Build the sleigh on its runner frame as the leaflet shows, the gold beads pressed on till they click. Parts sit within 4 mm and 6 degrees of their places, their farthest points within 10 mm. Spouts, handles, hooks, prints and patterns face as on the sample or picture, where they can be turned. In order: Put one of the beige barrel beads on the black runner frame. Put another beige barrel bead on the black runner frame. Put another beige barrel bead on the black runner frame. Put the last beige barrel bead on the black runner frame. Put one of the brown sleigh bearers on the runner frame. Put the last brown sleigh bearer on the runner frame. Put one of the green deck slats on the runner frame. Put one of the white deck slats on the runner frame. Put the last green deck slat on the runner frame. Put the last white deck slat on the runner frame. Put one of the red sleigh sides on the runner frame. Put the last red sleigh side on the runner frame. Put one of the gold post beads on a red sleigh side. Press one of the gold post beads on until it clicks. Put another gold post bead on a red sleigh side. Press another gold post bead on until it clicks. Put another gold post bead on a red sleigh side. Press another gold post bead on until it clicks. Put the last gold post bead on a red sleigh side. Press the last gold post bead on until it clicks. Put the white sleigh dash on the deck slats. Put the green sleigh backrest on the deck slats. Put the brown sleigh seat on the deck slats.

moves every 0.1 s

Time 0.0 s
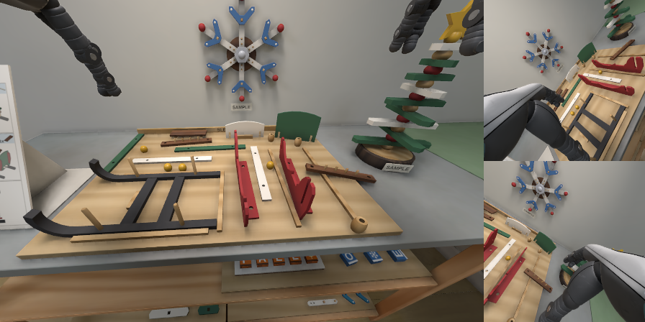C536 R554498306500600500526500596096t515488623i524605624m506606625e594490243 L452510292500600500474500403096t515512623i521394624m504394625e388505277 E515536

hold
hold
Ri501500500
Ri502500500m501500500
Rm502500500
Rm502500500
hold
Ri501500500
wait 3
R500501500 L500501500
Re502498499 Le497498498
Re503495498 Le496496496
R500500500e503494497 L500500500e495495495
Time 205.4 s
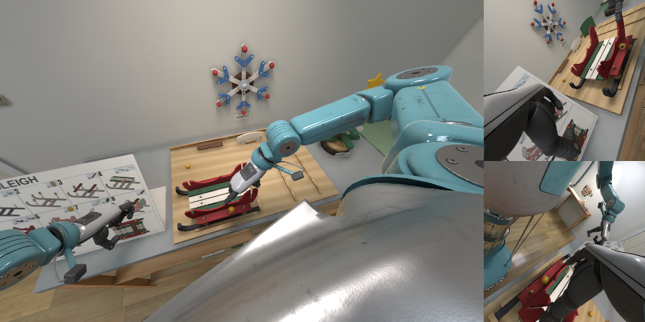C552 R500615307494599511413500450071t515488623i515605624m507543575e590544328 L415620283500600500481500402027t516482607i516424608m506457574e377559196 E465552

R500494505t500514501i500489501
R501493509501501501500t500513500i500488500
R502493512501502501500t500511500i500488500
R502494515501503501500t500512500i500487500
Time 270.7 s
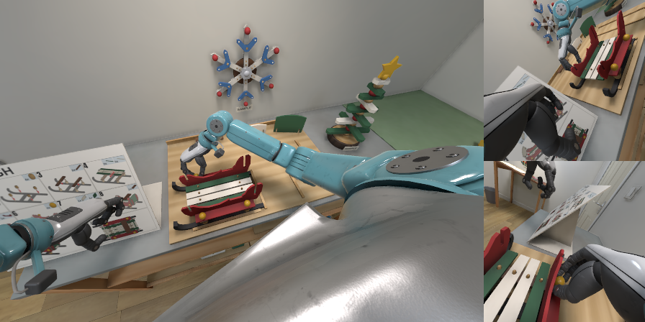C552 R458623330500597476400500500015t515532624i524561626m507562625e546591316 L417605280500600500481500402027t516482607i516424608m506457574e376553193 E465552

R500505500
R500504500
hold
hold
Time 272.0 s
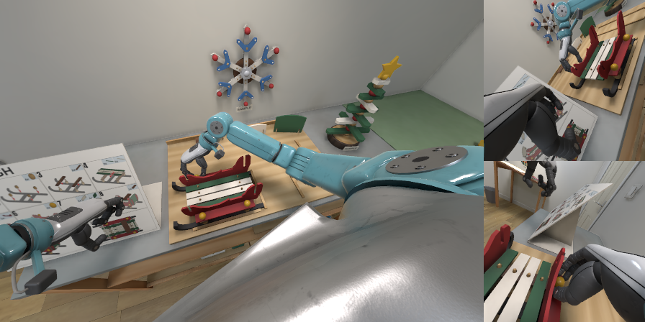C552 R458624330500597476400500500024t515527624i524566626m507566625e546592316 L417605280500600500481500402027t516482607i516424608m506457574e376553193 E465552

R500491500504498500500m500501500
R500487501508496500500t500504500i499495500m500498500
R501489500510495500500t500506500i499493500m500495500
R501493499510496500500i500493499
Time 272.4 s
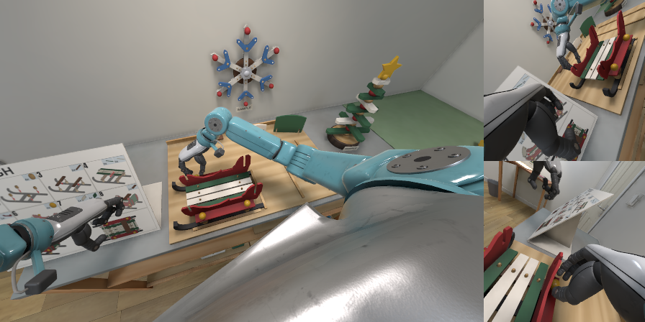C552 R458620331501599485400500495019t515530624i524563626m507565625e546590317 L417605280500600500481500402027t516482607i516424608m506457574e376553193 E465552

R500498499506498501500t500505500i500493499m500495500
R499501499502499501500t500504500i500495500m500495500
R500502500t500504500m500495500
R500503500t500503499i500499499m500498499
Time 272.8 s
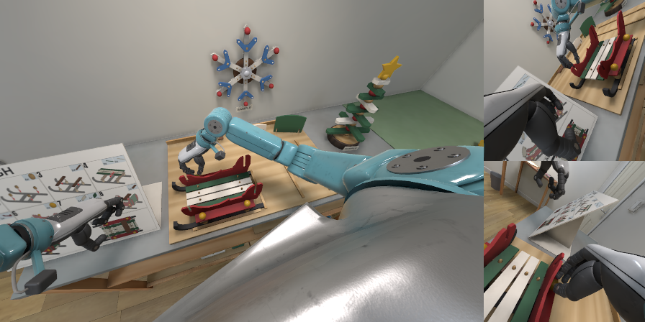C552 R458619331501600491400500493009t515535624i524557626m507559625e547590317 L417605280500600500481500402027t516482607i516424608m506457574e376553193 E465552

R500504500t501514495i499493497m499494497
R500505500t500502500i500499500m500499500
R500506500t501509497i499495499m500495499
R500507500t502516493i498492497m499492497
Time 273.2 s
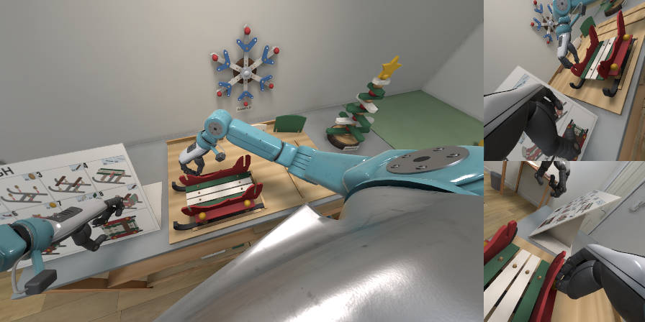C552 R458621331500600491400500493000t515542623i523554625m506555624e547591317 L417605280500600500481500402027t516482607i516424608m506457574e376553193 E465552

R501510500500500499500t501511496i499494498m499495498
R501513500t501504499i499497499m500501500
R501515500t500499500i500499499m501504501
R501516500
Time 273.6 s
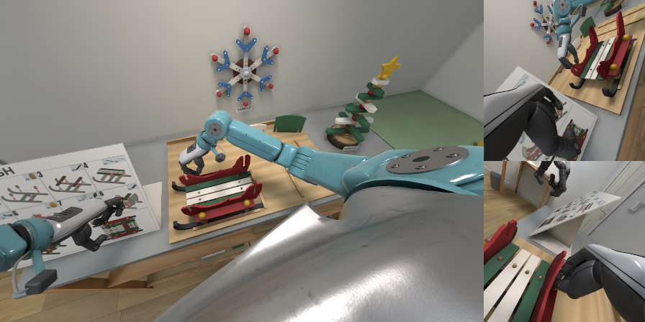C552 R458622331500600491400499493000t515542623i524554625m506552623e547591317 L417605280500600500481500402027t516482607i516424608m506457574e376553193 E465552

R501517500
Rm500501501
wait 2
R502508500
R502501500
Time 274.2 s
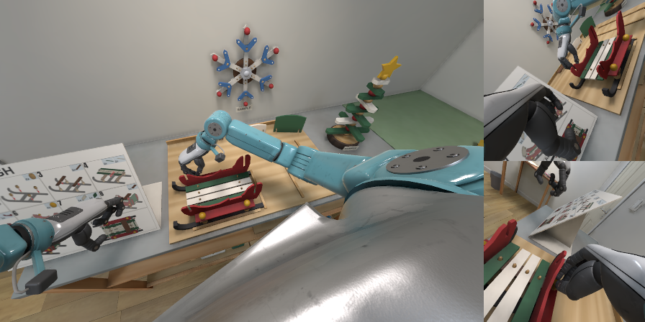C552 R458622331501600491400500493000t516541622i524554624m506554624e547591317 L417605280500600500481500402027t516482607i516424608m506457574e376553193 E465552

R501493500t500498501i499501501m500502501
R501486500t500494502i500505501m500505501
R500484500t500491502i500507501m500507501
R500488500
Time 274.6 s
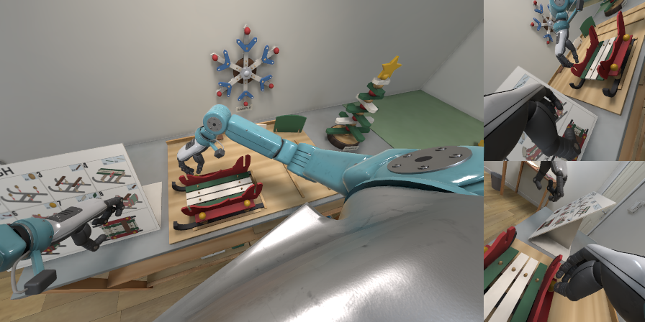C552 R458617331501600491400500493010t515535624i524560625m506560625e546589318 L417605280500600500481500402027t516482607i516424608m506457574e376553193 E465552

R500493500
hold
Ri500501500
hold
R501499501t500497500i500502500m500502500
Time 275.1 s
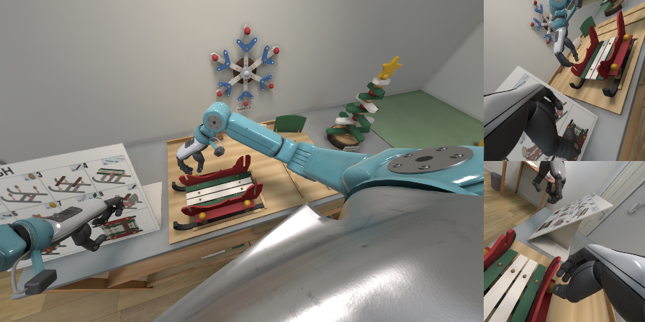C552 R458615331501600491400500493015t516532624i524562625m506562625e546589319 L417605280500600500481500402027t516482607i516424608m506457574e376553193 E465552

R506494505498499500500t500492500i500508500m500507500
R514490510496497500500t500490500i500510500m500509500
R525498517493496499500m500507500
R533508523491495499500
